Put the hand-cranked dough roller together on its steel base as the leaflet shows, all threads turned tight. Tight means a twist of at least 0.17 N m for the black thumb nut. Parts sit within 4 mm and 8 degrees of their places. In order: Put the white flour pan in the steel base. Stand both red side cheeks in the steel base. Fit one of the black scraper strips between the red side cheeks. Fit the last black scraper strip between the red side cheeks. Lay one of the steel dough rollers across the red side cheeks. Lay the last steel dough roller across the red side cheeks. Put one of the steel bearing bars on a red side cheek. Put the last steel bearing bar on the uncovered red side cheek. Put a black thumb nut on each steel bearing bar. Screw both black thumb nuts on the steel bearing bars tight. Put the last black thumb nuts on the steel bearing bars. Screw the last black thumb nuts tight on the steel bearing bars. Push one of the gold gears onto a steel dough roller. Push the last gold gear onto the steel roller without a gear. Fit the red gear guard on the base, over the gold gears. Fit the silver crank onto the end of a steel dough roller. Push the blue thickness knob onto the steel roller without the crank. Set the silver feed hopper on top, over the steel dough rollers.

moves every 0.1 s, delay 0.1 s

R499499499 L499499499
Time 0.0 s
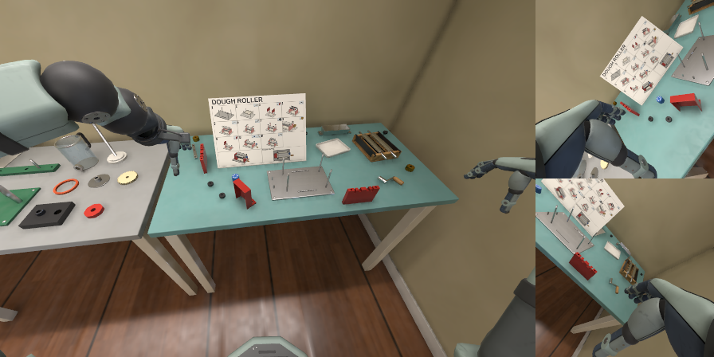C546 R624588324500600499498501600081t513490603i518589604m503590605r489590602e573519275 L444585347500600499502499400081t513510603i518411604m503411605r489410602e406528268

R496502502500499500500 L496498495500502500500
R490507508500498500500 L491497488500504500500
R481515517500496500500 L483495478500507500500
R473521526500494500500 L476493470500510500500
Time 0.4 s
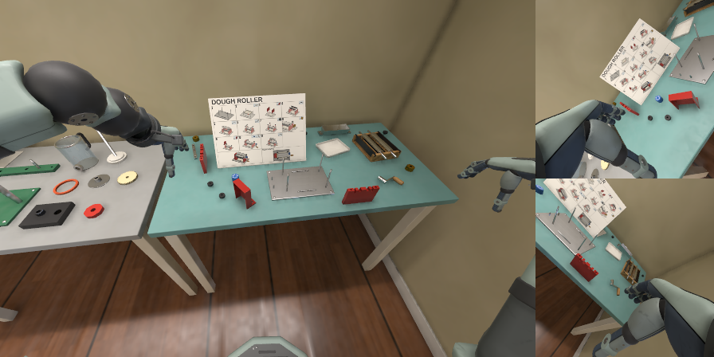C546 R620592328500600499495501600081t513490603i518589604m503590605r489590602e571521277 L441584343499600499497499400081t513510603i518411604m503411605r489410602e401529264

R466527532500493500500 L475493469500510500500
R464529535501492499500 L480494475500508500500
R464530536501492499500 L489496485500506500500
R465530537500492500500 L496498493
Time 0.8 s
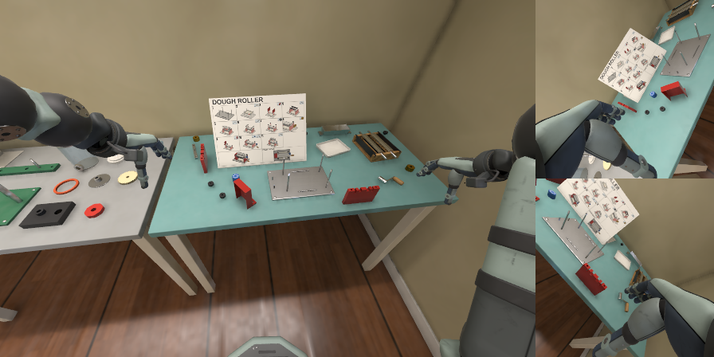C546 R606603342501600499484501599081t513490603i518589604m503590605r489590602e566527287 L433582334500600500485500401081t513510603i518411604m503411605r489410602e392534254

R466530536500493501500
R467529533501493500500
R472524527501494500500 L501499499
R479517519501495500500
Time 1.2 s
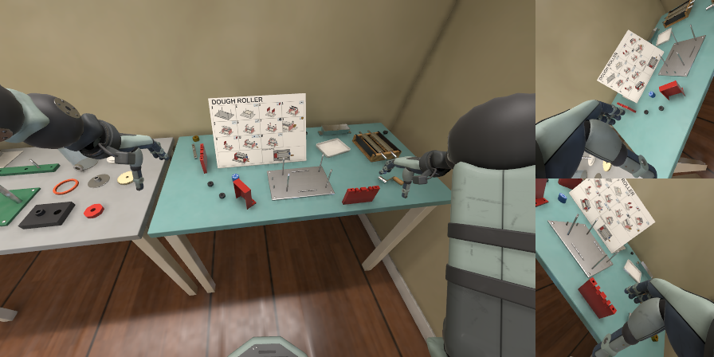C546 R592616356500600499474501597081t513490603i518589604m503590605r489590602e561535294 L433582333499600499484499401081t513510603i518411604m503411605r489410602e391535253

R488509511500497500500
hold
hold
hold
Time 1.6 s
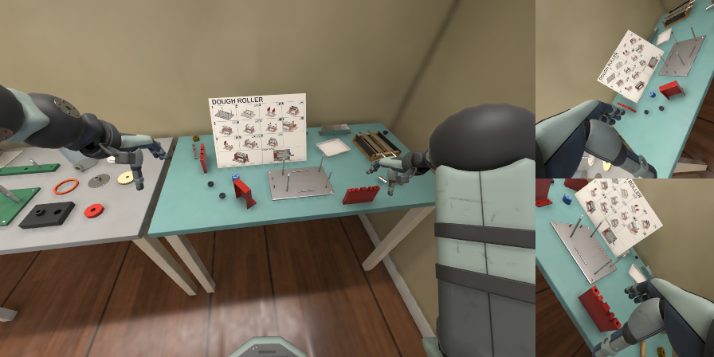C546 R589618359501600499471501596081t513490603i518589604m503590605r489590602e560537296 L433582333500600499484499401081t513510603i518411604m503411605r489410602e391534253

hold
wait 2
R500499498 L500499498
hold
hold
